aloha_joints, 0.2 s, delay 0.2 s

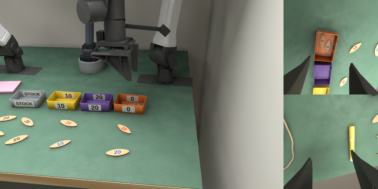R joints -1 25 75 80 87 1, 396 -296 119, -1 6 -100, 3 100 6, 75. L joints 35 -14 116 72 95 -56, 259 224 124, 12 2 -99, 99 -1 12, 75. Camera 888 367 440, -84 -16 -52, -17 98 -1
[0.607, -0.239, 2.032, 1.260, 1.656, -0.979, 1.00, -0.019, 0.428, 1.315, 1.405, 1.512, 0.011, 1.00]

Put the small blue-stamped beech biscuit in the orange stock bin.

[0.607, -0.239, 2.027, 1.269, 1.656, -0.979, 1.00, -0.019, 0.428, 1.315, 1.405, 1.512, 0.011, 1.00]
